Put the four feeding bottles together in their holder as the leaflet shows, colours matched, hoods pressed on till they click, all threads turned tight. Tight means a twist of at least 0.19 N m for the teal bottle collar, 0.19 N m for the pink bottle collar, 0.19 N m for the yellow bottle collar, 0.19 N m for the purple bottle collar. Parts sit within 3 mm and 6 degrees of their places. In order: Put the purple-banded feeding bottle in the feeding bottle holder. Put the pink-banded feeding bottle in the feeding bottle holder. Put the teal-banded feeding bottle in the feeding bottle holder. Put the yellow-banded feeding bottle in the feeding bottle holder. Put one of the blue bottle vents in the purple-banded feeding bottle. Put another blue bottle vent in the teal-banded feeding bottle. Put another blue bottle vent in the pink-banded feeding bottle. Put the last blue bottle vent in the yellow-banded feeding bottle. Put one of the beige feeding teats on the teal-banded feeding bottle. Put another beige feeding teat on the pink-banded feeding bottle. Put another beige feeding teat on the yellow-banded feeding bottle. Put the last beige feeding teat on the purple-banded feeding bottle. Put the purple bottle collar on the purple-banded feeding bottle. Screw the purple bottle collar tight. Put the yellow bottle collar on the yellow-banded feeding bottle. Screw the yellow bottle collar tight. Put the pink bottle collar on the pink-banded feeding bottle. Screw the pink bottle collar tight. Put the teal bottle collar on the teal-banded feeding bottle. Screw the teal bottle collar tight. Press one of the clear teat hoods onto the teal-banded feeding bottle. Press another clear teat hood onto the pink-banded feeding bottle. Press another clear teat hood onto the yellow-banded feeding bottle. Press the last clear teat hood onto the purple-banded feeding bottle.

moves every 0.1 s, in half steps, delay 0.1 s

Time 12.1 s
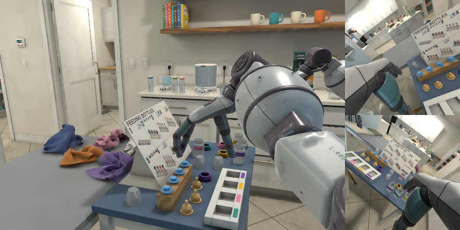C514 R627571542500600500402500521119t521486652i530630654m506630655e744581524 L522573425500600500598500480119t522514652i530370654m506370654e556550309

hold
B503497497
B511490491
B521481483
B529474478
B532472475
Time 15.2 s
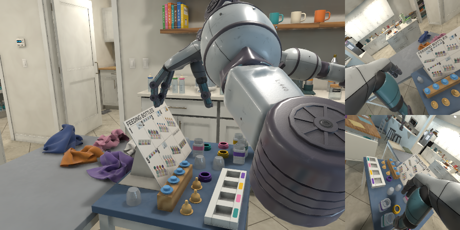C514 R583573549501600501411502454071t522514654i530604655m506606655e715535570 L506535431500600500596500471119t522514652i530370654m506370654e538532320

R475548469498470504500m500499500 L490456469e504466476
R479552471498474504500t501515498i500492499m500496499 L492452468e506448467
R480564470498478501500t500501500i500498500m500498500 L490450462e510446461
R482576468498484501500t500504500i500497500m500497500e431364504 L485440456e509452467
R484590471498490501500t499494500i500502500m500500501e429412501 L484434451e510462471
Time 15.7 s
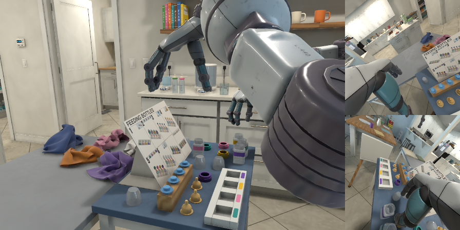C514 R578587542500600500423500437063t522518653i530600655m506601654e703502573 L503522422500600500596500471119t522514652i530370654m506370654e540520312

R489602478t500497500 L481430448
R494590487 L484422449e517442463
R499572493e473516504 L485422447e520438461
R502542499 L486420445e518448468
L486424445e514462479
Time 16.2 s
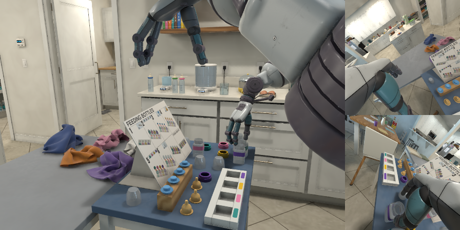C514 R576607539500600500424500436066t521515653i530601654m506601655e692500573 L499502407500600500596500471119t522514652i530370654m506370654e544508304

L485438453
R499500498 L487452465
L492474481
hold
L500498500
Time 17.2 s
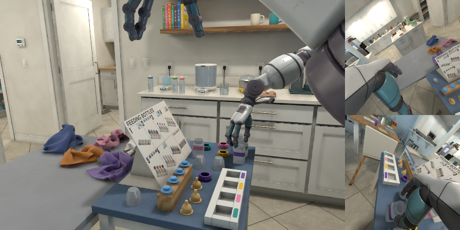C514 R576609539500600500424500435061t522517653i530599655m506599654e691500574 L497493401500600500596500471119t522514652i530370654m506370654e546504302

R501522502t500504500i500495500m500495500
R500512500t500504500i500495500m500495500
Rt500504500i500495500m500495500
Rt500504500i500495500m500495500
Rt500504500i500495500m500495500
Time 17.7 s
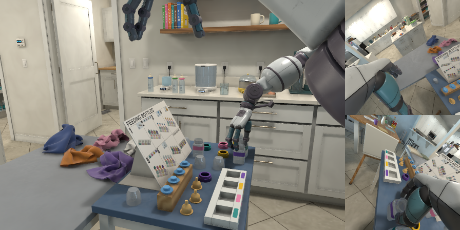C514 R576612539500600500424500436048t522523653i530591655m506591654e689501574 L497493401500600500596500471119t522514652i530370654m506370654e546504302

Rt500504500i500495500m500495500
Rt500504500i500495500m500495500
Rt500504500i500495500m500495500
Rt499500500i501500500m500495500
Rt500504499i500498499m500500499
Rt500511498i500494499m500499499
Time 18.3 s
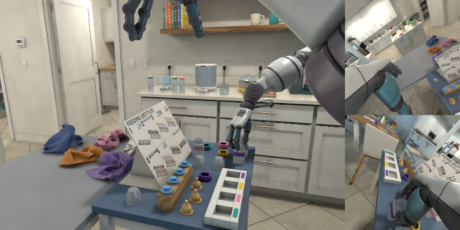C514 R576612539500600500424500436039t522526654i530586655m506584655e689501574 L497493401500600500596500471119t522514652i530370654m506370654e546504302

Rt501517497i499491498m500497499
Rt501515497m500495499
Rt501515497i500489497m500494498
R499490496
R497472490
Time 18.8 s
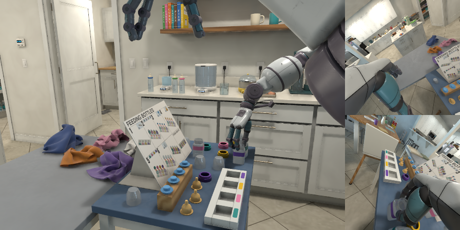C514 R576612539500600500424500436036t521528653i530584654m506585654e690501574 L497493401500600500596500471119t522514652i530370654m506370654e546504302

R490456472
R479454445
R470458419
R465462400e421418482
R464472390t502517497i499489498m500494499e403410473
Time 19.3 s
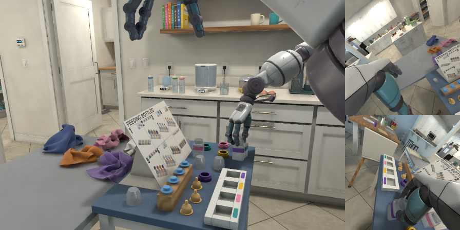C514 R571601524500600500423500436036t521528653i530584654m506584654e680489571 L497493401500600500596500471119t522514652i530370654m506370654e546504302

R465482387t502518496e386408461
R463494391
R462502399i500488497m501494498
R466514420
R475524448
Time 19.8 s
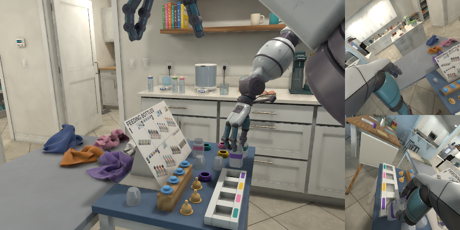C514 R562599500500600500424500436036t522529653i530585655m506584655e649467558 L497493401500600500596500471119t522514652i530370654m506370654e546503302

R487524475
R496514493
hold
hold
hold
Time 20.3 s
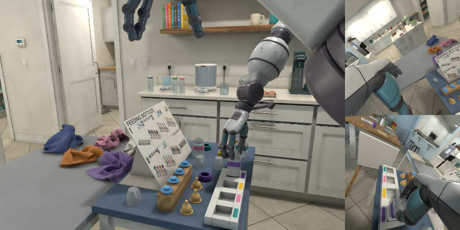C514 R560603495500600500424500436036t522529653i530584655m506584655e642466555 L497493401500600500596500471119t522514652i530370654m506370654e546504302

hold
R497502500500500503500
R497506503500502503500
R498508501498502501500
R498510501
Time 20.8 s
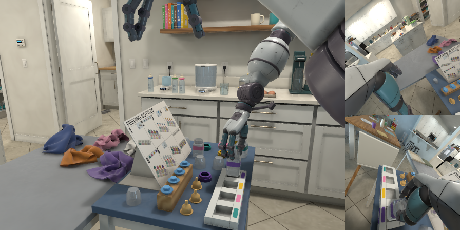C514 R559604495498600499423498436036t522529653i530584655m506584655e641466555 L497493401500600500596500471119t522514652i530370654m506370654e546504302

R501512502
R500512500
R500512500
R500510500
R500510500
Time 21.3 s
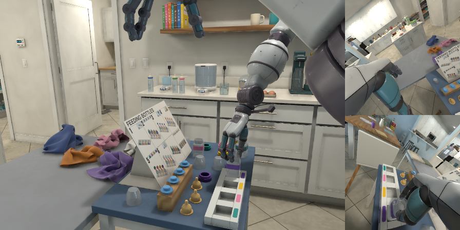C514 R559607495499600499423498436036t522529653i530584655m506584655e640468555 L496493401500600500596500471119t522514652i530370654m506370654e546504302

R500510500
R500512500
R500512500
R500512500
R500510500
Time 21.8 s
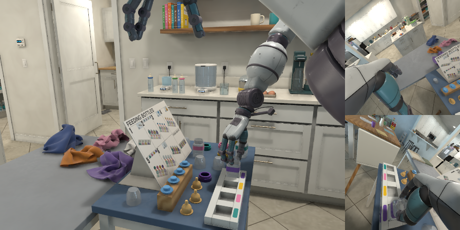C514 R559610495499600499423498436036t522529653i530584655m506584655e637468554 L497493401500600500596500471119t522514652i530370654m506370654e546504302

R500506500
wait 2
Rt501509499i500494499m500497499
R500498500t499500500i500499500m500499500
Rt500499500i500501500m500501500
hold
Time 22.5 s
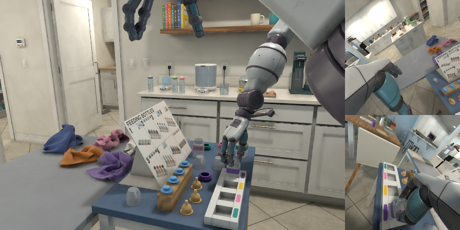C514 R559610495499600499423498436038t521527654i531585655m506585655e637468554 L497493401500600500596500471119t522514652i530370654m506370654e546504302

Rt500500499i500501500m500501500
Ri500501500m500501500
Rt500496500i500506500m500506500
R500496500t500492500i500510499m500510499
R500480500t500490501i499511500m500511500
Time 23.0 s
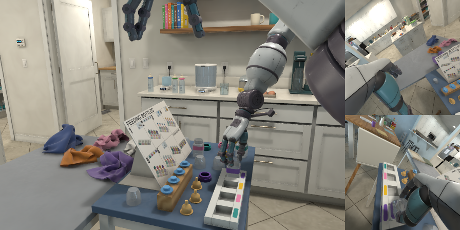C514 R559610495498600499423498436045t521524653i531589655m506589655e637468554 L497493401500600500596500471119t522514652i530370654m506370654e546504302

R498464504t500491500i499510500m500510500
R492460522500502500500t500495500
R483468542500508500500i500503500e550514526
R469476569500518500500e535504515
R458482588500528500500
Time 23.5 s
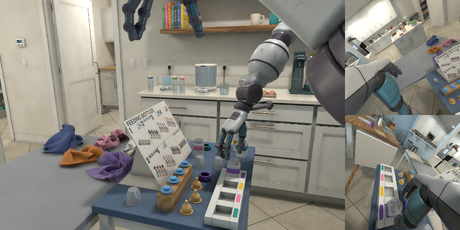C514 R557602500498600499421498439066t521515653i530601655m506601655e647469558 L497493401500600500596500471119t522514652i530370654m506370654e546504302

R454488599500534500500
R453490600502536499500
R454494602502536499500
R454496602503538500500
R454502605503538500500
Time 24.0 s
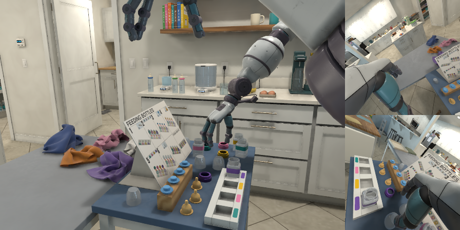C514 R546600526499600499406499465066t521514653i530601655m506601655e647466557 L497493401500600500596500471119t522514652i530370654m506370654e546504302

R453502603503538500500
R453504603502536499500
R453504600503534500500
R457510589501528502500
R463516572501518502500
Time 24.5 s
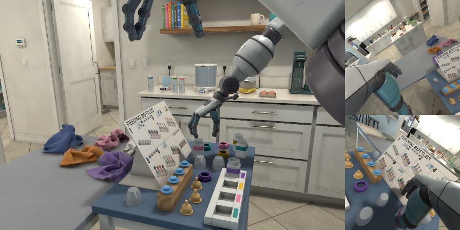C514 R534601552500600499400500496066t521514653i530601655m506601655e639466554 L497493401500600500596500471119t522514652i530370654m506370654e546504302

R477526547503510500500
R487530526
R494520508
hold
hold
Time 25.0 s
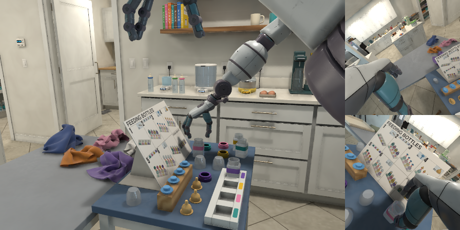C514 R530606560500600500400500502066t521514653i530601655m506601655e636471555 L496493401500600500596500471119t522514652i530370654m506370654e546504302

hold
hold
R503516500t500505500i500497500m500496500
R503528500498500501500t500506500i500495500m500495500
R503534500m500495500
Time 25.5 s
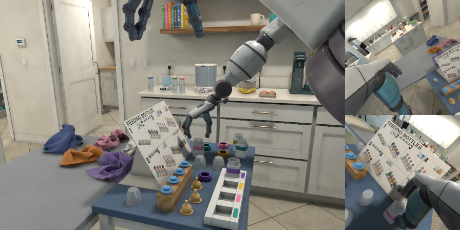C514 R531609560499600500400499502060t521518653i530599655m506598655e635473555 L497493401500600500596500471119t522514652i530370654m506370654e546504302

R501526502t500504500i500495500m500495500
R500514500t500504500i500495500m500495500
Ri500495500m500495500
Rt500504500i500494500m500495500
Rt500504500i500494500m500495500
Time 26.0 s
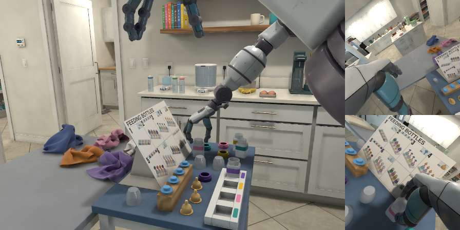C514 R531612560499600500400499502048t522523653i530592655m506591655e634475556 L497493401500600500596500471119t522514652i530370654m506370654e546504302

Rt500504500i500494500m500495500
Rt500504500i500494500m500495500
Rt500504500i500494500m500495500
Rt500499500i500499500m500495500
Rt500503499i500497499m500499499
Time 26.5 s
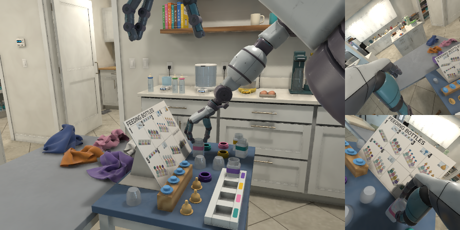C514 R531612560499600500400499502038t522526654i530585655m506584655e634475556 L497493401500600500596500471119t522514652i530370654m506370654e546504302

Rt500511498i500493498m500498499
Rt501518496i500489497m500497498
Rt501514498i500492498
Rt501514498i500491498m500496499
R500488497
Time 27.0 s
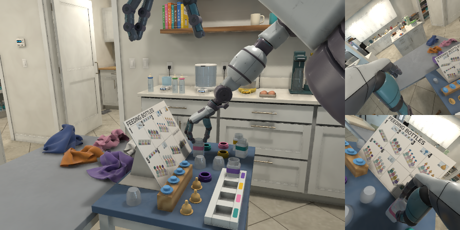C514 R531612560499600500400499502036t521527653i530584655m506584654e634475556 L497493401500600500596500471119t522514652i530370654m506370654e546504302

R503466495i499490498
R509444480500496500500t502515497m500495498
R519432456500488500500e535450492
R527432432500476497500i500489497e552462504
R529438415500464497500t502517497i500488497e569492524
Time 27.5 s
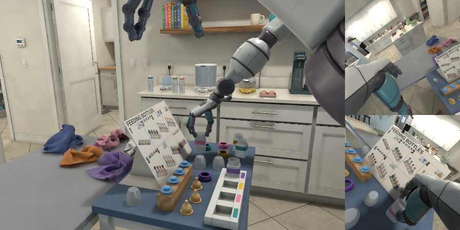C514 R534599552499600500400499494036t522527653i530584655m506584654e641466554 L497493401500600500596500471119t522514652i530370654m506370654e546504302

R525450404499456498500t502518496m501495498e573522539
R520460401497452500500i500488497e563542542
R513470396499452498500e540552537
R508480390499452498500e518554529
R503488387499450498500e496554521
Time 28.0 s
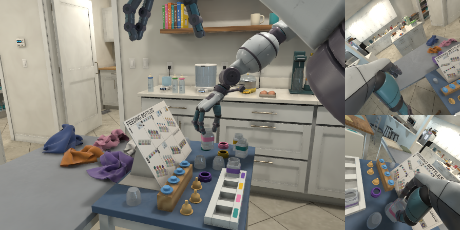C514 R538590527500600501410500456036t522528653i530584655m506584654e652473562 L497493401500600500596500471119t522514652i530370654m506370654e546504302

R500494386497450500500e480550514
R500498386497450500500
R500504386497450500500
R503508387497450500500
R503510387497452500500
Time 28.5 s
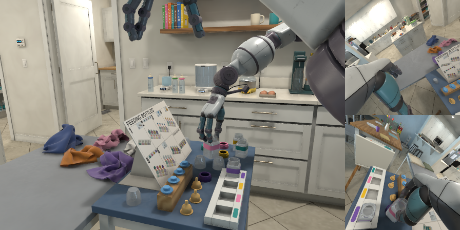C514 R539589499499600501437500422036t522528653i530584655m506584654e642482562 L497493401500600500596500471119t522514652i530370654m506370654e546504302

R509514387497452500500e435526481
R511516387497452500500e431524476
R516518389499452498500e429530473
R520520391499452498500e429528470
R522528397499458498500
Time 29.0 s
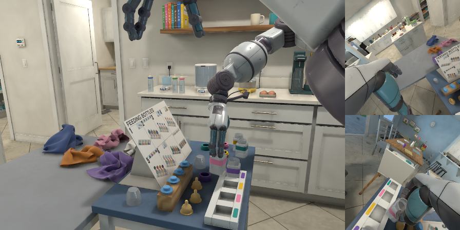C514 R542594471500600501475501403036t522528653i530584655m506584654e625489556 L497494401501600500596499471119t522514652i530370654m506370654e545504302

R519530407498470501500
R520540430498482501500
R514540457498492501500
R508530481
R503516495
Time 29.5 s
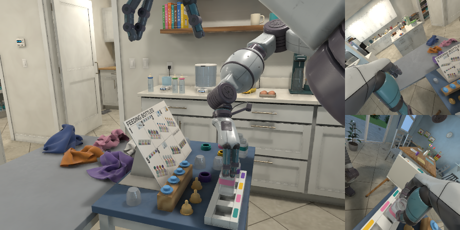C514 R546603455499600500490500400036t522528653i530584655m506584654e614493549 L496493401500600500596500471119t522514652i530370654m506370654e546503301

hold
hold
hold
R498502501499498498500
R497504503497498497500
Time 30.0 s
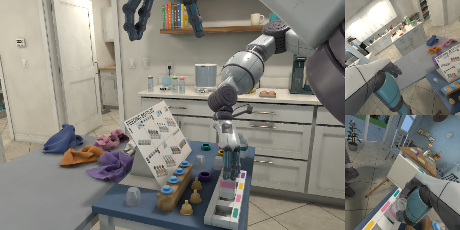C514 R545603455499600500490500400036t522528653i530584655m506584654e614494550 L497493401500600500596500471119t522514652i530370654m506370654e546503302

R497508503
R498510501
R497512500
R499512498
R500512500
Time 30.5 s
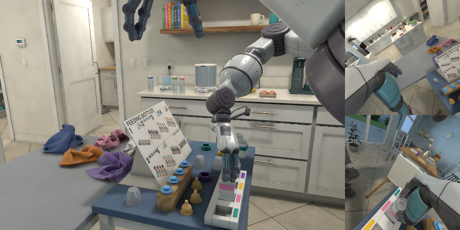C514 R545605455500600499491499400036t522528653i530584655m506584654e613496550 L497493401500600500596500471119t522514652i530370654m506370654e546503302

R500512500
R500512500
R500512500
R500510500
R500510500
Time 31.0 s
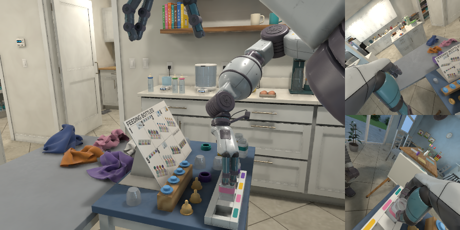C514 R545608455501600499491499400036t522528653i530584655m506584654e612498550 L497493401500600500596500471119t522514652i530370654m506370654e546503302

R500512500
R500512500
R500510500
Rt503518496i499487497m500495499
hold
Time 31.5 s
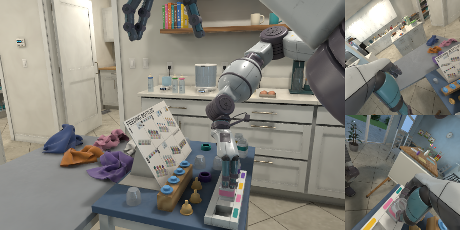C514 R545611455500600499491499400036t522528653i530584655m506584654e612500549 L497493401500600500596500471119t522514652i530370654m506370654e546503302

hold
Rt501509498i500493498m500497499
R500500500t499500500i501500500m500500499
Rm500501500
Rt500499500i500501500m500501500
